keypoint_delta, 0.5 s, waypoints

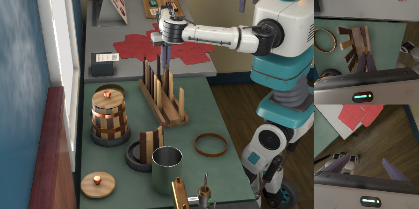R 463 809 2024, 0 100 0, 62 0 78, 128. L 42 970 1696, 0 100 0, 95 0 30, 7. Base. Camera 1130, 0 57 82, 100 0 0

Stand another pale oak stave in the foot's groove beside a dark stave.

R500500500 L511448498493500499507500502 B500500500
